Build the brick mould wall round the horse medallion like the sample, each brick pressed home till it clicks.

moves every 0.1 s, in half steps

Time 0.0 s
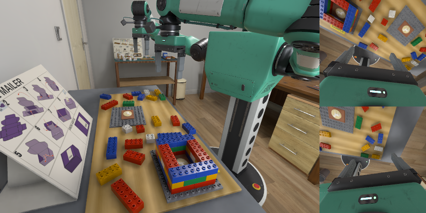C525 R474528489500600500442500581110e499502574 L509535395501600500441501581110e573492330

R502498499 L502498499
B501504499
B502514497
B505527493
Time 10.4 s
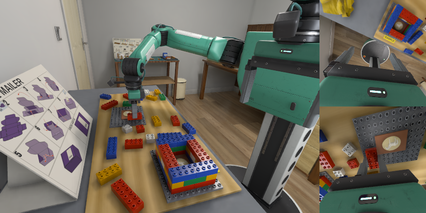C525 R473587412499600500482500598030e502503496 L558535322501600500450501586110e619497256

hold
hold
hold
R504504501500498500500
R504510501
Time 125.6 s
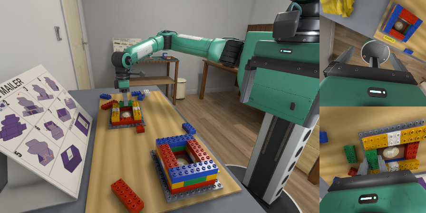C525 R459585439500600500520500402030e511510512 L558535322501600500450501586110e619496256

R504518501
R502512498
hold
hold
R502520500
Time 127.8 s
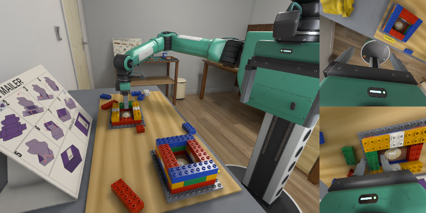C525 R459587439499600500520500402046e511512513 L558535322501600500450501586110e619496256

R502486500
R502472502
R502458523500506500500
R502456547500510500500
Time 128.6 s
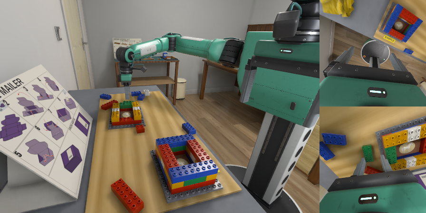C525 R459581454500600500510500400046e520514524 L558535322501600500450501586110e619496256

R502528521
R503518507
R502508500
hold
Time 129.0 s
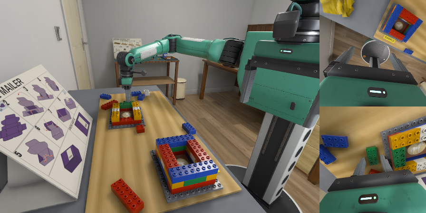C525 R459586458501600500507500400046e521516525 L558535322501600500450501586110e619497256

hold
hold
R502516498e492494490
R502532498
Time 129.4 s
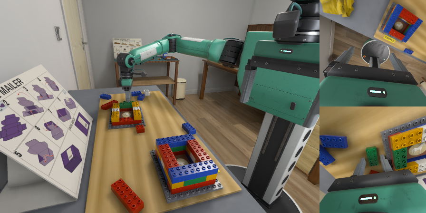C525 R459589458501600500507500400046e521515525 L558535322501600500450501586110e619497256

R502532498
R504522501502500502460
R502510500502500502460
R502504498500500500466
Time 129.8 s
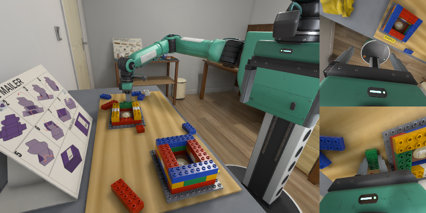C525 R459593458500600501507501400030e520516524 L558535322501600500450501586110e619497256

hold
hold
R502488500
R503468496
R505436485500498500500
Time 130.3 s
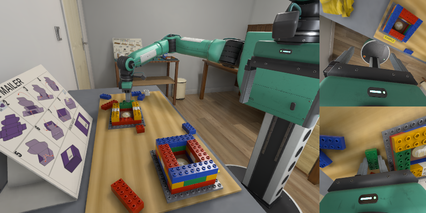C525 R459592458500600500507500400030e521515524 L558535322501600500450501586110e619497256

R508414467500494498500
R511418441501494496500
R513436417501494496500e460462450
R516458403501494496500
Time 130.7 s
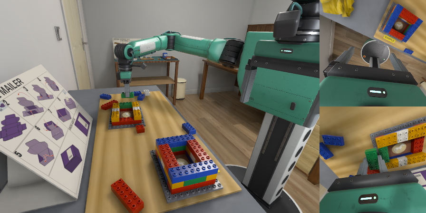C525 R460575446502600501511500401030e516510519 L558535322501600500450501586110e619497256

R517470397501492496500
R518478391501492494500
R518484393499494496500
R518494393499494496500e455478412
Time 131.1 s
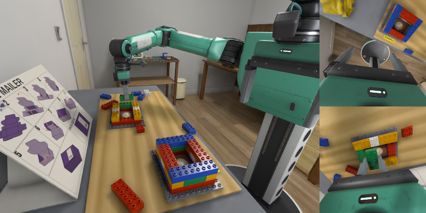C525 R463570424506600501516501401030e506504503 L558535322501600500450501586110e619497256

R516506401501494496500
R514526425500494498500
R508540457498496498500
R505538483
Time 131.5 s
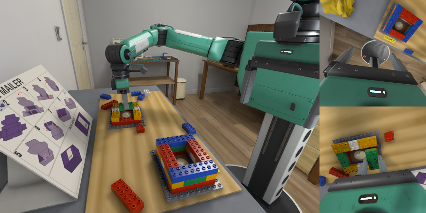C525 R465575408508600502520501402030e500503490 L558535322501600500450501586110e619497256

R503526494
R502512500
hold
hold
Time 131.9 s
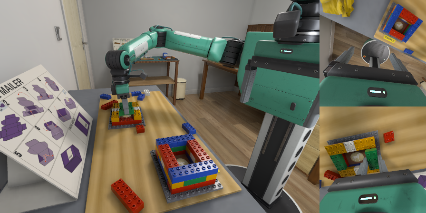C525 R466579407508600502520500402030e499505489 L558535322501600500450501586110e619497256

hold
hold
R502498502
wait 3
R502506500
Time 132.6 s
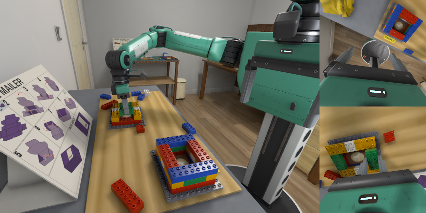C525 R465579408508600502520500402030e499505489 L558535322501600500450501586110e619497256

R500512500
R498514498
R498510498500500502500
R500510500498500510500
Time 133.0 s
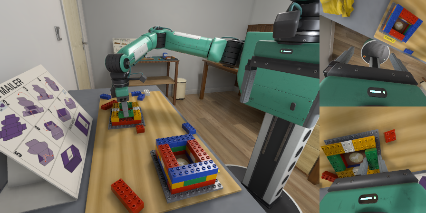C525 R465582407507600502520500402030e499506489 L558535322501600500450501586110e619497256

R504514501497500518500
R504518501497500514500
R502518500
R502512500
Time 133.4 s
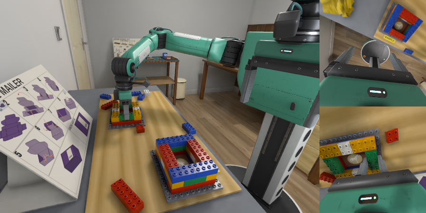C525 R465586407500600500520500402030e499507491 L558535322501600500450501586110e619497256

hold
hold
R502520500
R502534500e494510489
R502538500e494510489
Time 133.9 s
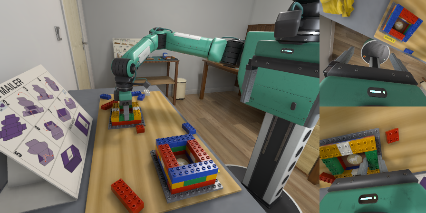C525 R465586407499600500520500402030e499507490 L558535322501600500450501586110e619496256

R502540500e496510491
R502542500
R502540502
R502524502
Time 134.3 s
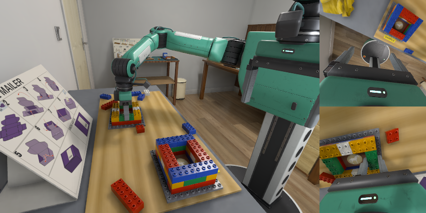C525 R465586407499600500520501402030e499507489 L558535322501600500450501586110e619497256

R502506502
R502502502
hold
hold
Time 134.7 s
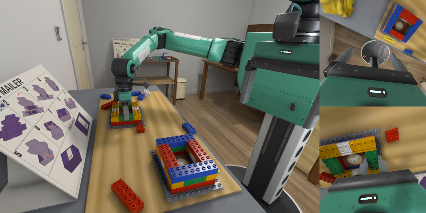C525 R465586407499600500520501402030e499507490 L558535322501600500450501586110e619497256

hold
R504502501500500500516
hold
hold
